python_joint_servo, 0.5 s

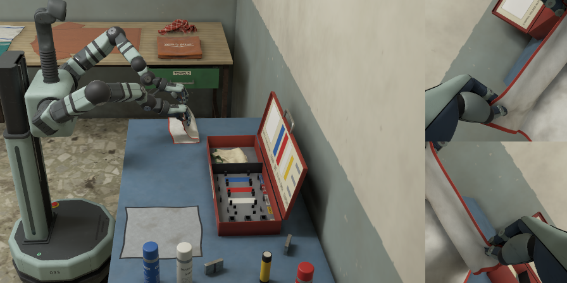R joints 131 26 50 105 36 30 -29, 624 -103 86, 46 2 -89, 87 19 45, 0, tips 12 36 104, 19 41 105, 4 38 106, -10 38 102. L joints 128 23 56 105 46 33 -23, 619 83 89, 47 1 -88, -87 15 -46, 0, tips 10 -35 104, 18 -41 105, 2 -39 106, -11 -38 102. Torso joints 556. Base. Camera 556 -1992 1132, 8 85 -52, 100 -8 3
right.servo_j([2.291, 0.453, 0.869, 1.841, 0.635, 0.519, -0.499])
right.gripper.move(0.000)
right.move_thumb(0.012, 0.036, 0.104)
right.move_index(0.019, 0.041, 0.105)
right.move_middle(0.004, 0.038, 0.106)
right.move_ring(-0.010, 0.038, 0.102)
left.servo_j([2.243, 0.396, 0.980, 1.828, 0.803, 0.573, -0.395])
left.gripper.move(0.000)
left.move_thumb(0.010, -0.035, 0.104)
left.move_index(0.018, -0.041, 0.105)
left.move_middle(0.002, -0.039, 0.106)
left.move_ring(-0.011, -0.038, 0.102)
torso.move(0.556)
base.move(0.000, 0.000, 0.000)

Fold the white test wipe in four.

right.servo_j([2.282, 0.470, 0.852, 1.898, 0.608, 0.597, -0.501])
right.move_thumb(0.016, 0.059, 0.092)
right.move_index(0.016, 0.025, 0.097)
right.move_middle(0.004, 0.032, 0.101)
right.move_ring(-0.011, 0.039, 0.102)
left.servo_j([2.234, 0.396, 0.966, 1.894, 0.812, 0.667, -0.347])
left.move_thumb(0.016, -0.060, 0.093)
left.move_index(0.016, -0.027, 0.099)
left.move_middle(0.004, -0.031, 0.102)
left.move_ring(-0.011, -0.039, 0.102)
